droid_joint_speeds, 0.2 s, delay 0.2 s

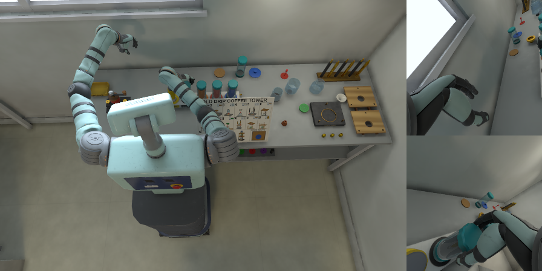R joints 51 -1 -31 63 39 -134 143, 543 -69 178, 0 0 -100, 53 -85 0, 64, tips 12 2 105, 18 78 106, 3 79 105. L joints 71 42 -42 61 96 -80 15, 651 195 359, 0 0 -100, -83 56 0, 40, tips 13 -13 105, 18 -66 105, 4 -65 105. Torso joints 351. Base. Camera -308 -159 1419, 40 0 -92, -3 -100 -1

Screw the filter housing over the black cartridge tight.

[-0.04, 0.15, -0.15, 0.21, 0.11, 0.11, -0.23, 0.18, 0.000, 0.000, 0.000, 0.000, 0.000, 0.000, 0.000, 0.000, 0.000, 0.00, 0.00, 0.00, 0.00, 0.00, -0.01, 0.01, 0.50, 0.000, 0.000, 0.000, 0.000, 0.000, 0.000, 0.000, 0.000, 0.000, -0.002, 0.000, 0.000, 0.00]
